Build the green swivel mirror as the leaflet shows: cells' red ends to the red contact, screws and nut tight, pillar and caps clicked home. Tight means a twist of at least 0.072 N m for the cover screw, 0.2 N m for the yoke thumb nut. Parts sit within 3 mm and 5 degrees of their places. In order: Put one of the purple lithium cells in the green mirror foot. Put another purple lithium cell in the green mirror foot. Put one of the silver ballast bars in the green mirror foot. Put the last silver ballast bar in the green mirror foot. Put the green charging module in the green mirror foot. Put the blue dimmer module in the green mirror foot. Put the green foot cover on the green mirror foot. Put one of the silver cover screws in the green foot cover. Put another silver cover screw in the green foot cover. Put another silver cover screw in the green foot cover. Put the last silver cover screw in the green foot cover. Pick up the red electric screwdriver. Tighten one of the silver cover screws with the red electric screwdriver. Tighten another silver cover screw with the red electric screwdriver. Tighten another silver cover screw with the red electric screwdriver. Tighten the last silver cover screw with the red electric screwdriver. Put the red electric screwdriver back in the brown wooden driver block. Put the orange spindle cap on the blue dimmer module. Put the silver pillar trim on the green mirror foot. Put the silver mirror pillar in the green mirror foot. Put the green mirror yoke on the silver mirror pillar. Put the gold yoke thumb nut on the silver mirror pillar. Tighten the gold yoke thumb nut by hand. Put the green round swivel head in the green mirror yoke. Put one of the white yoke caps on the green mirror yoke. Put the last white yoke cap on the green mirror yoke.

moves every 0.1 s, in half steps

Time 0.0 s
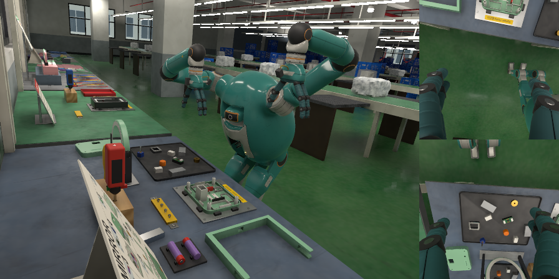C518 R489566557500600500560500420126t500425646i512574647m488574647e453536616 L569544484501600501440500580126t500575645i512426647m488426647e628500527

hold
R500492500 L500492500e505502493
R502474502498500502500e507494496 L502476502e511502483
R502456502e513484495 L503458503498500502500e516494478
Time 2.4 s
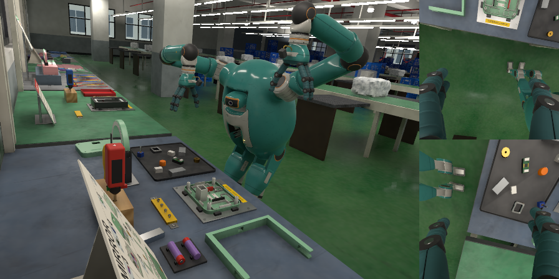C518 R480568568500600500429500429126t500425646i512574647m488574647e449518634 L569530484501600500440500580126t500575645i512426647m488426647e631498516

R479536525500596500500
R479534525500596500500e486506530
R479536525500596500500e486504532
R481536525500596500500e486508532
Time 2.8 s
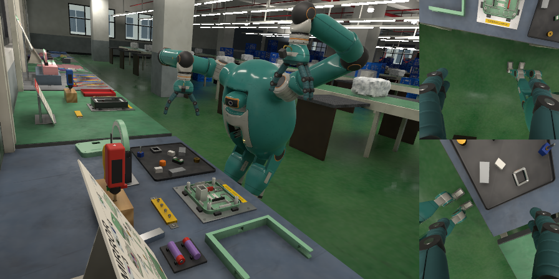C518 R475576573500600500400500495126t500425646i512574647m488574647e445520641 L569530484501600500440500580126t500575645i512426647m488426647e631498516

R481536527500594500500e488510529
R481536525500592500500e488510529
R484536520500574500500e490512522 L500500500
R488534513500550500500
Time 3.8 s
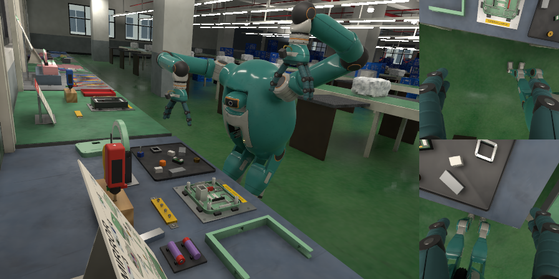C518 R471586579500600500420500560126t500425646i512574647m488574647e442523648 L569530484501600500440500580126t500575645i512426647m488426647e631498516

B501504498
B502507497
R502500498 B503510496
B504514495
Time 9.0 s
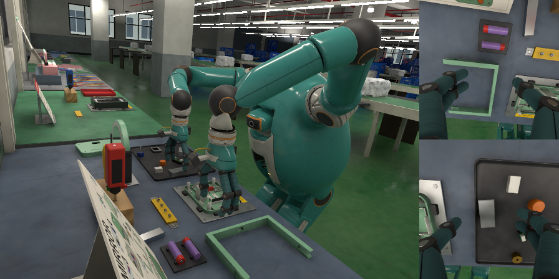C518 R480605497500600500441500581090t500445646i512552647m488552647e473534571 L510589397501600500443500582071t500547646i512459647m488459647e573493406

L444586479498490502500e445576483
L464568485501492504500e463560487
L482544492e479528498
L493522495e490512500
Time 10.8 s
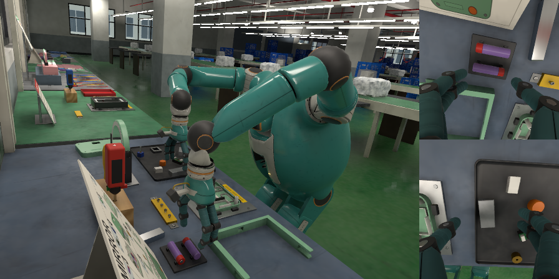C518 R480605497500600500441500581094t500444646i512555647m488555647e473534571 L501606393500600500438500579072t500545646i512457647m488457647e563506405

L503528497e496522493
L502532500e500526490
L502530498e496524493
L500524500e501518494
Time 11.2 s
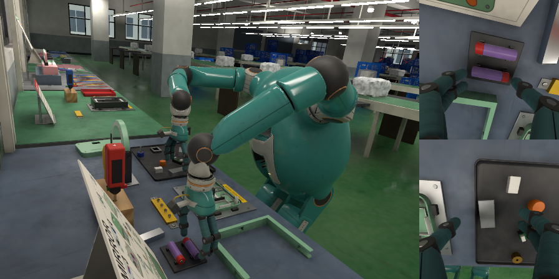C518 R480605497500600500441500581094t500444646i512555647m488555647e473534571 L502612393500600500438500578072t500545646i512457647m488457647e562510403

L498512500
hold
hold
L500500500
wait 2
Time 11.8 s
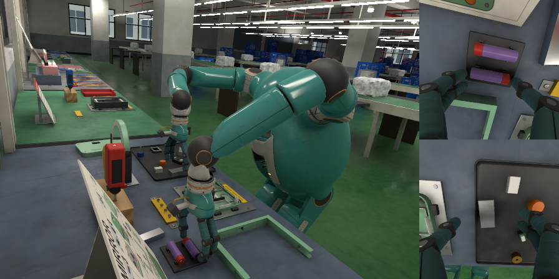C518 R480605497500600500441500581094t500444646i512555647m488555647e473534571 L502614393500600500438500578072t500545646i512457647m488457647e562512403

hold
L500502502
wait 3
Lt500494500i500505500m500505500
Lt500491500
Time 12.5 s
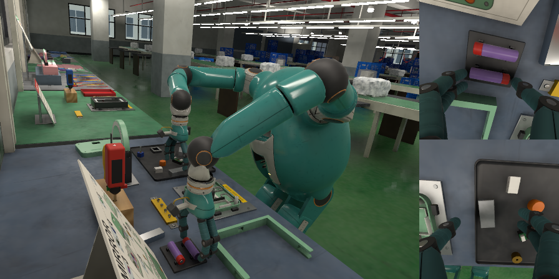C518 R480605497500600500441500581094t500444646i512555647m488555647e473534571 L502614393500600500438500578071t500545646i512457647m488457647e562512403

Lt500496500
Lt500495500i500505500m500505500
Lt500497499i500503499m500502499
Lt500493498i500505499m500504499
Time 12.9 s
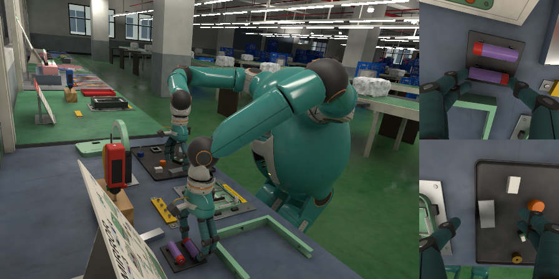C518 R480605497500600500441500581094t500444646i512555647m488555647e473534571 L502614393500600500438500578060t500539646i512460647m488463646e562512403

Lt500489498i500509499m500506499
hold
Lt500489499i500513499m500507500
Li500514498
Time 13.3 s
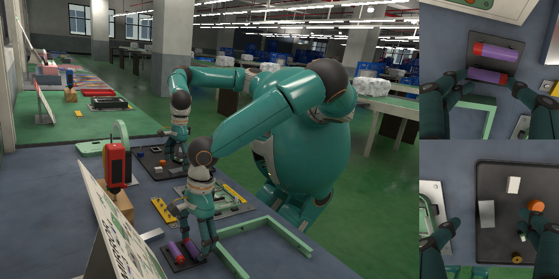C518 R480605497500600500441500581094t500444646i512555647m488555647e473534571 L502614393500600500438500578054t500536645i512459647m488470646e562512403

Lt500491499i500512499m500503500
Lt500494499i500510499m500499500
Lt500496499i500509499m500497500
L500490500t500498500i500507500m500495501
L500466500
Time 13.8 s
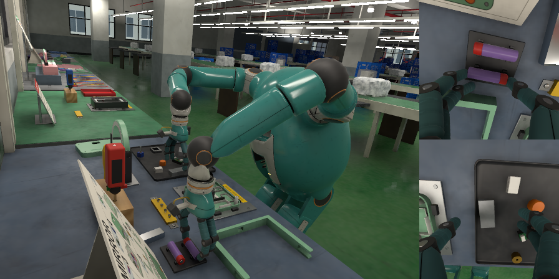C518 R480605497500600500441500581094t500444646i512555647m488555647e473535571 L502613393500600500438500578055t500537645i512459647m488469646e562511403

L500434500t500496499i500509499m500498500
L502402500t500493499i500510499m500501500
L502390500t500491498i500511498m500503499
L502410500
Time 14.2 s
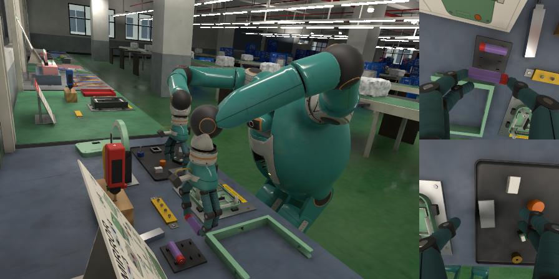C518 R480605497500600500441500581094t500444646i512555647m488555647e473534571 L502594393499600499438500578056t500537645i512460647m488468646e569503402

L500442502t500492499i500510499
L500474500t500493499i500510499
Lt500494499i500509499m500499500
hold
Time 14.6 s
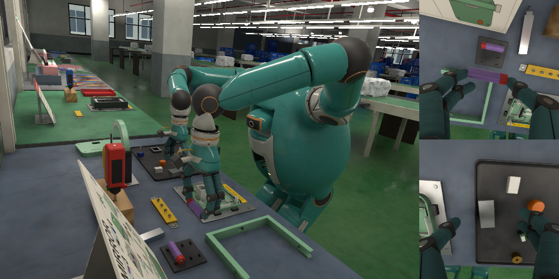C518 R480605497500600500441500581094t500444646i512555647m488555647e473535571 L502586393500600500438500578055t500536645i512460647m488469646e571500403

Lt500495499
hold
L503494495502498500500i500510499
L510484488502494502500t500493499i500511499m500501500
L516474478500490502500t500492499
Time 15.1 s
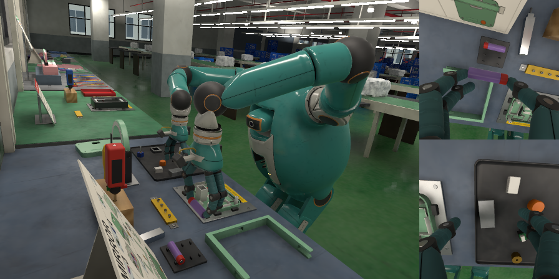C518 R480605497500600500441500581094t500444646i512555647m488555647e473534571 L503584391499600501435499576055t500537645i512460647m488469646e573500402

L524466470500488502500
L531460465503484503500e540484494
L537460463503482503500t500493499i500509499e544482495
L542462465503480503500t500494499m500499500e548486494
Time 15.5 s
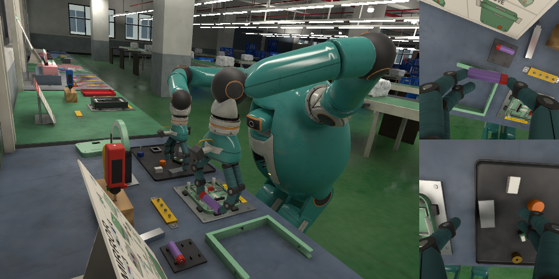C518 R480605497500600500441500581094t500444646i512555647m488555647e473534571 L509576385497600502428497569055t500536645i512460647m488470646e581497400

L544468468503478503500e554490493
L544474474503478503500e554494493
L541480481501480504500e552496493
L536488488501482504500e547504492
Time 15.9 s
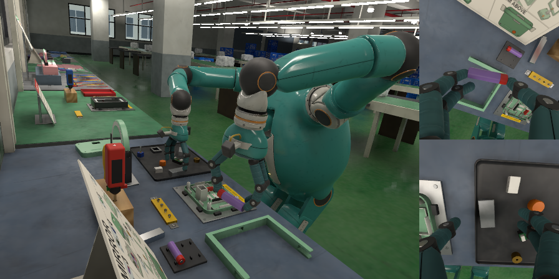C518 R480605497500600500441500581094t500444646i512555647m488555647e473534571 L520570378492600502417492555055t500537645i512460647m488469646e593496398

L531494493501484504500i500510499e545508492
L526502499501486504500e539512492
L521502502501488504500e533512493
L515504505500490502500e525512493
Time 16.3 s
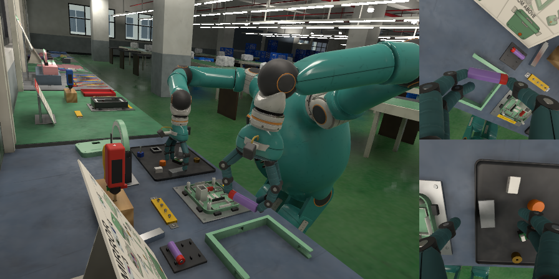C518 R480605497500600500441500581094t500444646i512555647m488555647e473534571 L525570378489599502412489546055t500537645i512460647m488469646e602499396

L509506506502494502500e519512494
L507506505500496502500e513510495
L505506505500496502500e511510496
hold
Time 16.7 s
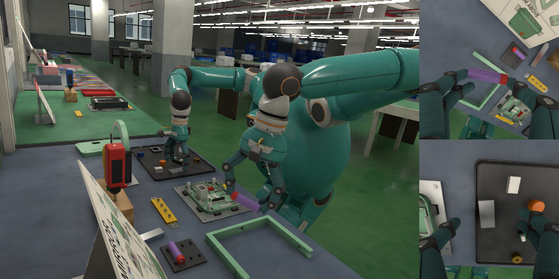C518 R480605497500600500441500581094t500444646i512555647m488555647e473534571 L526571379487599502410487543055t500537645i512460647m488469646e605501395

hold
hold
L500500500
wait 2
L500500502
L503502503502498500500
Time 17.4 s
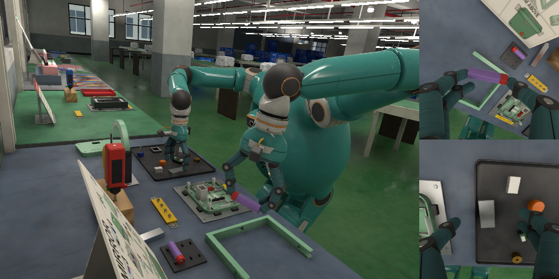C518 R480605497500600500441500581094t500444646i512555647m488555647e473534571 L526571380487599502410487543055t500537645i512460647m488469646e606501395

L504506509504496499500
L504512518506494501500
L502514520508494500500e510526490
L503510516506496501500e510526490
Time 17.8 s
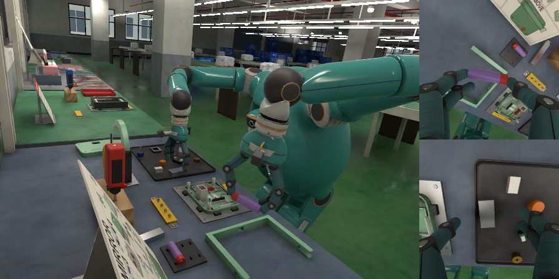C518 R480605497500600500441500581094t500444646i512555647m488555647e473534571 L527573383487599506409485539055t500537645i512460647m488469646e607505393

L504504507e512532487
L501500504502500500500e510542481
L498508511504500499500e505550483
L489514527506500501500e495536487
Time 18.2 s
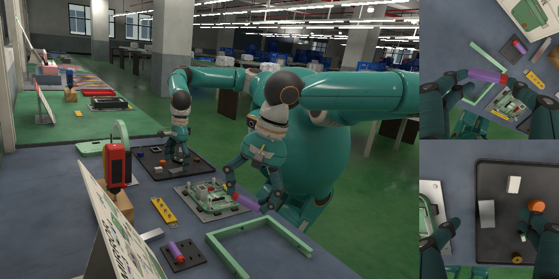C518 R480605497500600500441500581094t500444646i512555647m488555647e473535571 L527575385487599509409484538055t500537645i512460647m488469646e609514390

L490516539508500500500e494518493
L486518548510500500500e488520492
L481518553510502500500e486524491
L476514558511506502500e479526490
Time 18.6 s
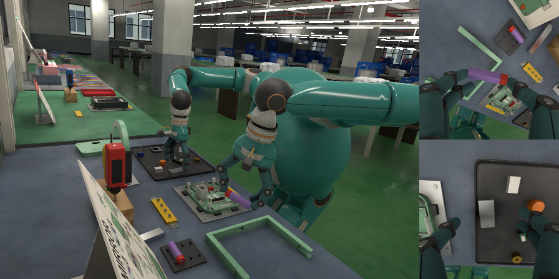C518 R480605497500600500441500581094t500444646i512555647m488555647e473534571 L524578395487598515409482537055t500537645i512460647m488469646e606519388

L476512560511506502500e474526491
L476510560510508500500e476518493
L478506558510510500500e472518494
L479500554508508500500e474514495
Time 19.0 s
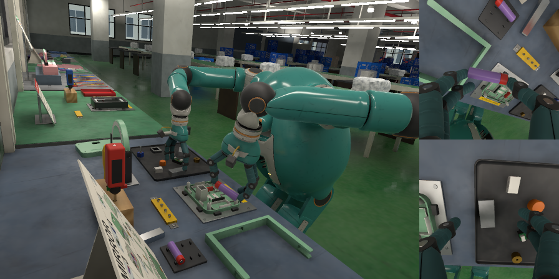C518 R480605497500600500441500581094t500444646i512555647m488555647e473534571 L519580407487597523411479540055t500537645i512460647m488469646e600524387

L485504546508508500500e477512497
L487500535506508501500e481508498
L491498526e485504497
L495500515502502500500
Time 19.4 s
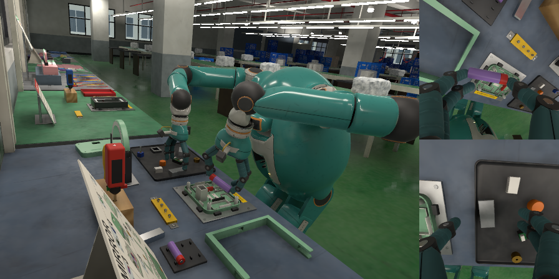C518 R480605497500600500441500581094t500444646i512555647m488555647e473534571 L516580417489595528414477544055t500537645i512460647m488469646e596526386

hold
hold
hold
hold
hold
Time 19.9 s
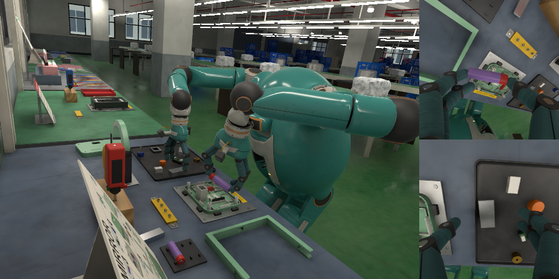C518 R480605497500600500441500581094t500444646i512555647m488555647e473535571 L516581418489595529414476545055t500537645i512460647m488469646e595526386

L499500504498502500500
L497500515498504498500
L493500526496504499500e480500500
L489498535494506499500e473502500
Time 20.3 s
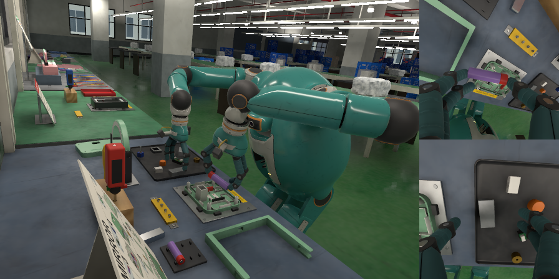C518 R480605497500600500441500581094t500444646i512555647m488555647e473534571 L514580422490596526415478548055t500537645i512460647m488469646e593527386

L487496546493510497500e461506500
L489498553491512496500e451506502
L486488560489514498500e444492508
L489494566489516496500e439494509
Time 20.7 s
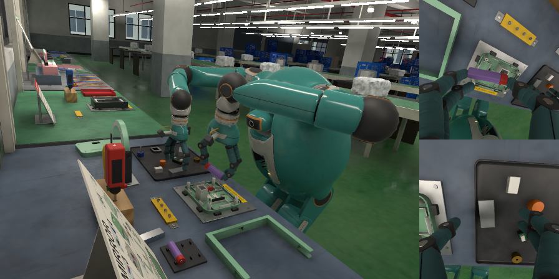C518 R480605497500600500441500581094t500444646i512555647m488555647e473534571 L512579434495598520420484557055t500537645i512460647m488469646e583527387

L492490567487518497500e432488515
L496490566487518497500e432482518
L497484564487518499500e439472521
L502486559487518499500e445468522
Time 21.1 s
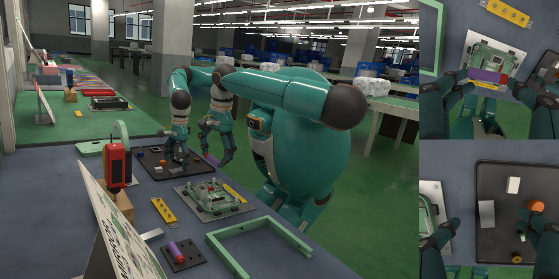C518 R480605497500600500441500581094t500444646i512555647m488555647e473534571 L511577446499599512427491568055t500537645i512460647m488469646e568523390

L503486551487518499500e448466525
L505488542489516498500e456466526
L505486534492512500500e468466523
L507492523492508500500e477476517
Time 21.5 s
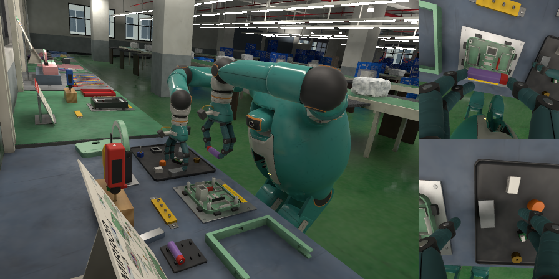C518 R480605497500600500441500581094t500444646i512555647m488555647e473534571 L512574456500600503436498576055t500537645i512460647m488469646e559515396

L505492513494506501500e486480513
L502496508498504500500e493488508
L500498502500502500500
hold
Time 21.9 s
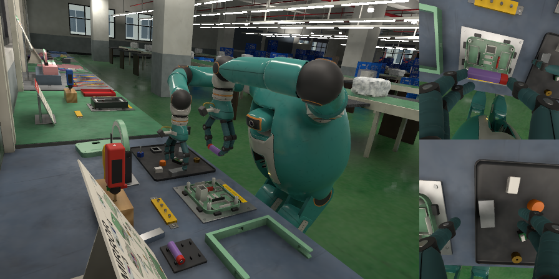C518 R480605497500600500441500581094t500444646i512555647m488555647e473534571 L513573457500600500438500579055t500537645i512460647m488469646e557512397

hold
L500500500
Rt500506500i500497500m500497500 L500502500
Ri500496500m500496500 L500518500
L500538500
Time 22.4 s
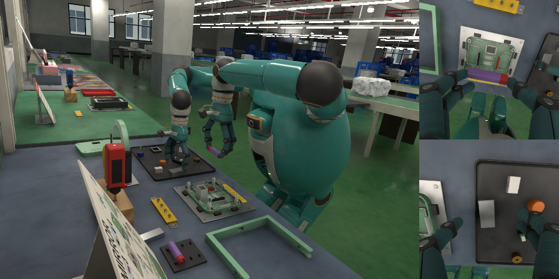C518 R480605497500600500441500581086t500449646i512552647m488552647e473534571 L513576457500600500438500579055t500537645i512460647m488469646e557513397

Ri500496500m500496500 L500564500
Ri500496500m500496500 L500582500
Rt500501500i500496500m500496500 L500592500
Rt500502500 L500588500498500500500e484542501
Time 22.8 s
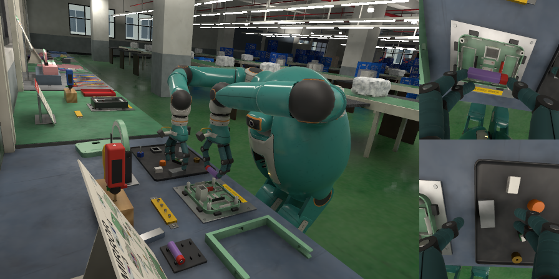C518 R480605497500600500441500581082t500450646i512549647m488549647e473534571 L513592457500600500438500579055t500537645i512460647m488469646e555522396

L500570500e486530503
Rt500510500i500492500m500492500 L500548500e492522502
Rt500501500i500498500m500498500 L500522500
Rt500508500i500493500m500493500
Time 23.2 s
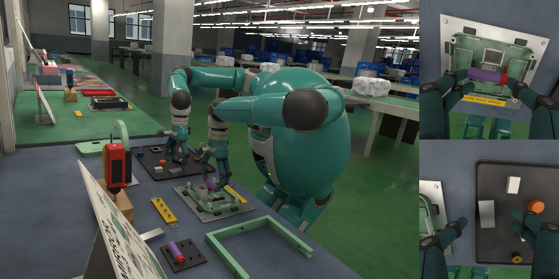C518 R480605497500600500441500581071t500455646i512544647m488544647e473534571 L513603457500600499438500579055t500537645i512460647m488469646e552527397

Rt500496500i500503500m500503500
hold
hold
hold
hold
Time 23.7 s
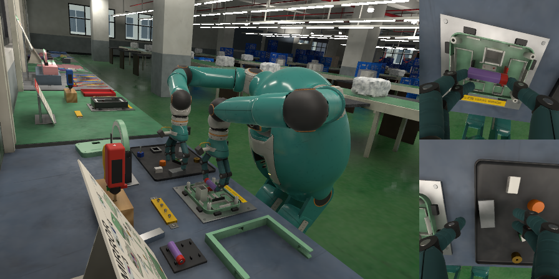C518 R480605497500600500441500581077t500452646i512546647m488546647e473534571 L513603457500600499438500579055t500537645i512460647m488469646e553527397

R502502500
hold
hold
hold
L500510502500498500500
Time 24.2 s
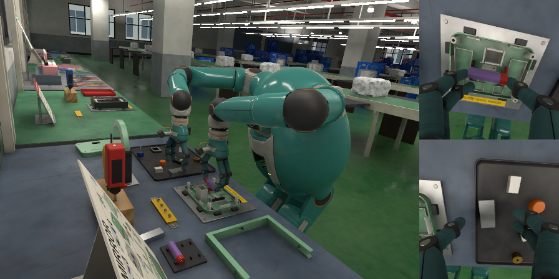C518 R480605497500600500441500581077t500452646i512546647m488546647e473535571 L513603457500600499438500579055t500537645i512460647m488469646e553527397

L499522504
L499526504500498500500
L498524502
L500520500
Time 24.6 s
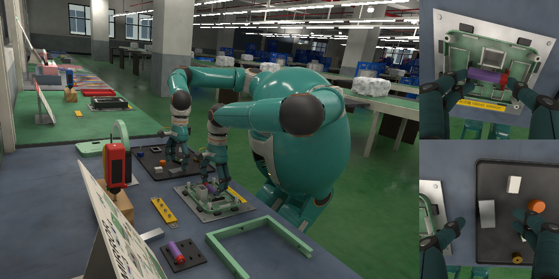C518 R480605497500600500441500581077t500452646i512546647m488546647e473535571 L513608458500600499437500578055t500537645i512460647m488469646e551530397

L500516500
L500510500
hold
hold
L500500500
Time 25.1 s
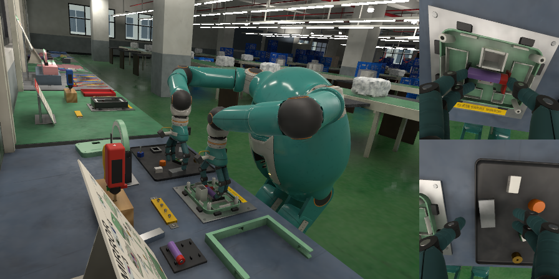C518 R480605497500600500441500581077t500452646i512546647m488546647e473535571 L513610458500600499437501578055t500537645i512460646m488469646e551532397

hold
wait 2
Rt500507500i500494500m500494500 Lt500496500i500506500
Rt500512500i500489500m500489500 L500502498t500499500i500501500
Ri500489500m500489500 Lt500501500i500499500m500499500
